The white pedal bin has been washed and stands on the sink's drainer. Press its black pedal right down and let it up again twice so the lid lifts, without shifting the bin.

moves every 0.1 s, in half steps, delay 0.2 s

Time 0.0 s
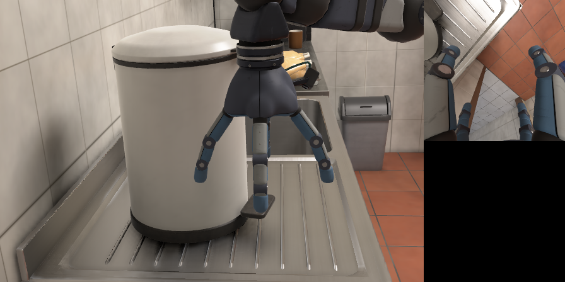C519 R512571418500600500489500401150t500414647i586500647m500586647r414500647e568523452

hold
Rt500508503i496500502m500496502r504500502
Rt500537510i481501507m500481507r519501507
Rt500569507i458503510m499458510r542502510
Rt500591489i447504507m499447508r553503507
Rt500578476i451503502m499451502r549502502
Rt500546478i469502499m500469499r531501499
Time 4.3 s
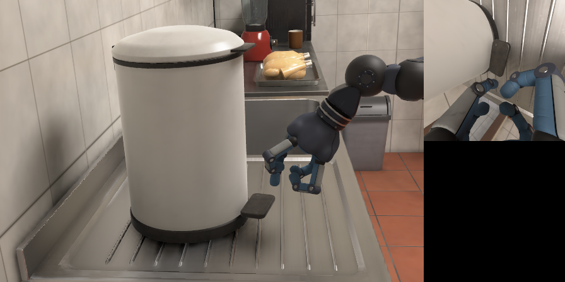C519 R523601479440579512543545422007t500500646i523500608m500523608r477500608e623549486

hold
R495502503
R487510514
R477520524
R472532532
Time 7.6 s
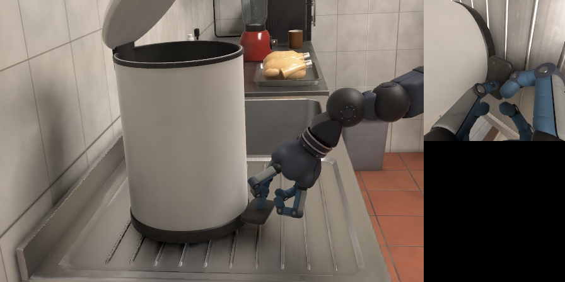C519 R517616487440579513543546422005t500502646i523500608m500523608r477500608e618549484

R498492501t500499501
R498492501
R500492500
R500494500
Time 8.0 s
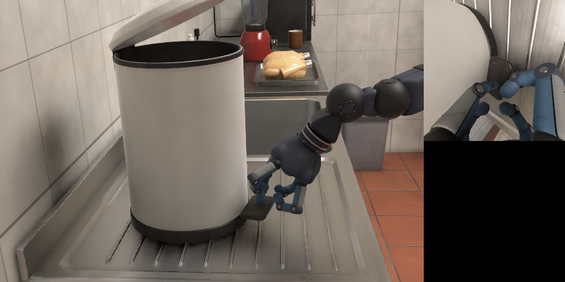C519 R516614487440579513543546422007t500500646i523500608m500523608r477500608e618549484

R500496500
hold
R500504500
R500512500
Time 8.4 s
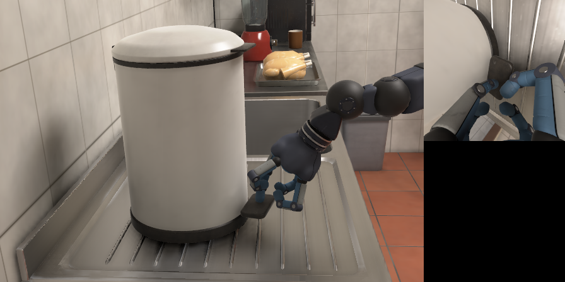C519 R516613487440579513543546422007t500500647i523500608m500523608r477500608e618549484

R502518499
R504526498
R505534497
R505538497
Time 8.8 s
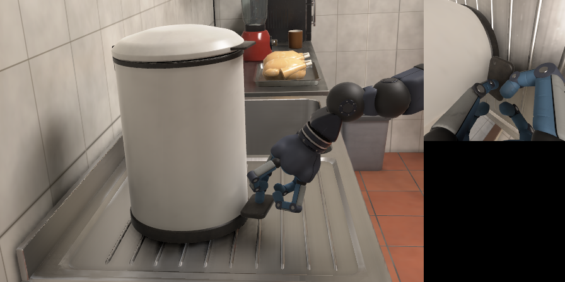C519 R516613487439578513542547422006t500501646i523500608m500523608r477500608e618549484

R505538497
R505538497
R506536499
R506532499
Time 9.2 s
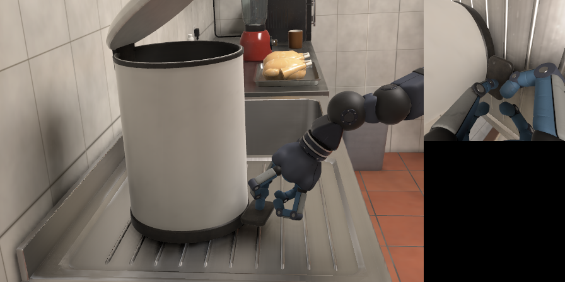C519 R516618487439578513542547422008t500499647i523500608m500523608r477500608e618549484

Rt500501499
R504516500
Rt500502499
hold
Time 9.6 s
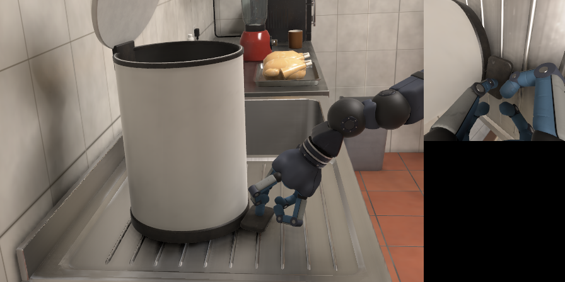C519 R516620486439578513542547423009t500498647i523500608m500523608r477500608e617549484

hold
R506510499t500503499
R504506500
R503500501
R503494501t500504498
R503488501
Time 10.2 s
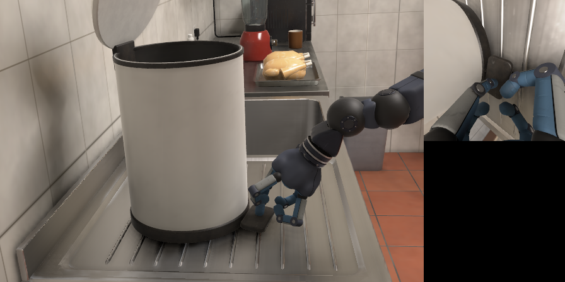C519 R516620486439578513543546423008t500499647i523500608m500523608r477500608e617549484

R500486500
R498486501
R497486499
R498486501t500499500
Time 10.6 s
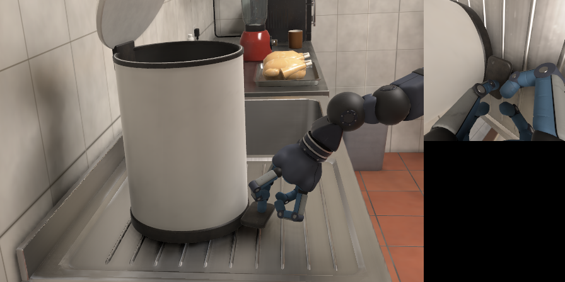C519 R517618486440579513543546422005t500502646i523500608m500523608r477500608e618549484

R500488500
R498486501t500498501
R500484500
R505476497
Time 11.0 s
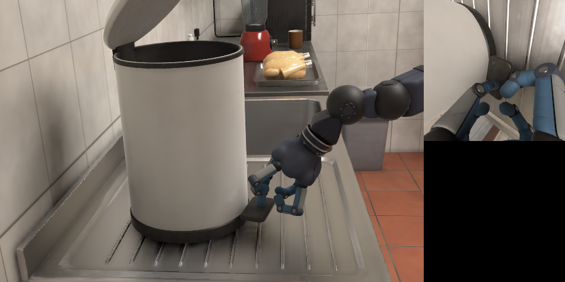C519 R517615487440579513543546422005t500502646i523500608m500523608r477500608e618549484

R515470494
R532462487
R548456483
R556454478
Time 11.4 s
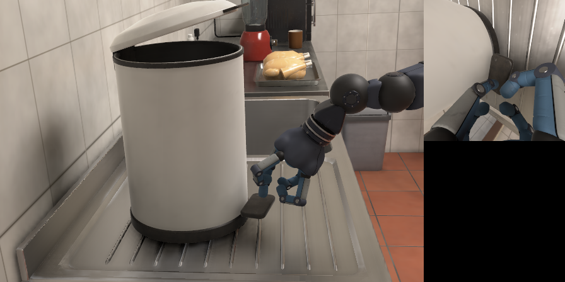C519 R519609486440579513543546422007t500500647i523500608m500523608r477500608e620549484

R558456477
R549466482
R534478488
R517490493
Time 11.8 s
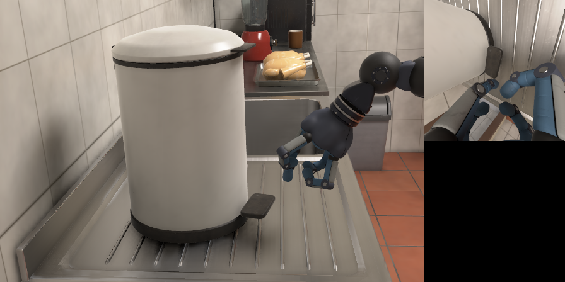C519 R531599481440579513543546422007t500500647i523500608m500523608r477500608e629548488

R505498497
hold
hold
hold
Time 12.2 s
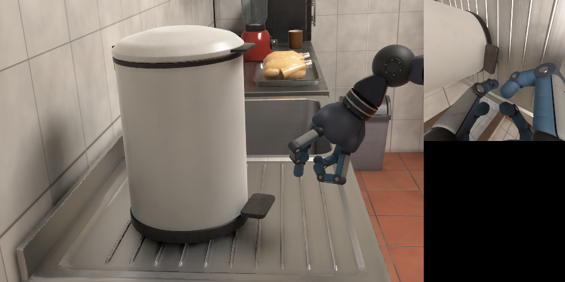C519 R534597480440579513543546422007t500500647i523500608m500523608r477500608e630548491

hold
hold
hold
hold
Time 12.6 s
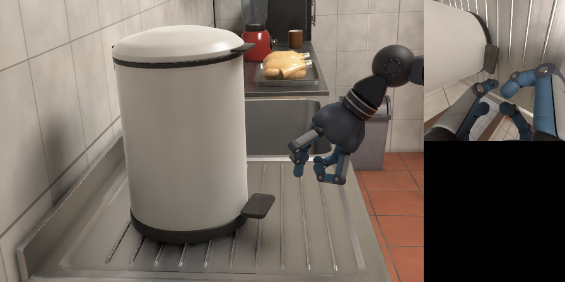C519 R534597480440579513543546422007t500500647i523500608m500523608r477500608e630548491

hold
hold
hold
hold
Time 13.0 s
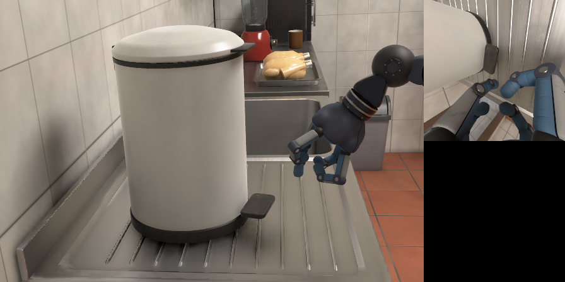C519 R534597480440579513543546422007t500500647i523500608m500523608r477500608e630548491

done
